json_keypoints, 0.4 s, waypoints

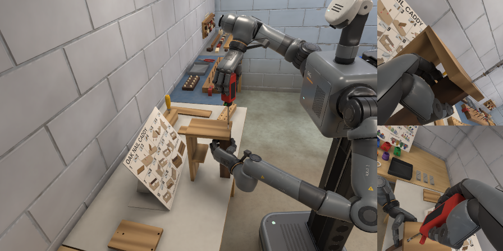R 456 30 467, 3 4 -100, 68 73 5, 35, tips 17 22 123, 26 74 124, 6 74 125, -15 70 121. L 475 30 226, -23 -97 -1, -97 23 0, 41, tips 18 -19 123, 26 -76 125, 6 -77 124, -15 -77 121. Base. Camera 560 871 892, 6 -82 -57, -100 -2 -8
{"right": {"points": [451.6, 25.2, 586.7, 436.7, 10.0, 465.4, 474.3, 50.1, 468.3], "thumb": [16.9, 22.3, 123.3], "index": [26.0, 74.1, 124.3], "middle": [5.6, 73.6, 124.5], "ring": [-14.7, 70.2, 120.8]}, "left": {"points": [502.8, 146.6, 226.4, 445.1, 37.0, 225.5, 504.4, 22.8, 225.5], "thumb": [17.8, -18.8, 123.5], "index": [26.2, -76.1, 124.8], "middle": [5.6, -76.7, 124.3], "ring": [-15.3, -76.8, 120.9]}, "base": [0.0, 0.0, 0.000]}

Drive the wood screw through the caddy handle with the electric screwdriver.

{"right": {"points": [451.7, 24.2, 585.5, 442.0, 14.5, 464.7, 469.4, 43.8, 466.8], "thumb": [23.6, 72.3, 98.3], "index": [26.0, 54.2, 119.3], "middle": [5.6, 48.5, 113.6], "ring": [-16.7, 65.1, 119.6]}, "left": {"points": [502.7, 146.4, 226.5, 452.3, 35.1, 225.7, 497.3, 24.3, 225.4], "thumb": [24.8, -70.8, 98.5], "index": [23.2, -43.5, 113.9], "middle": [5.6, -61.0, 120.1], "ring": [-15.3, -68.3, 119.2]}}
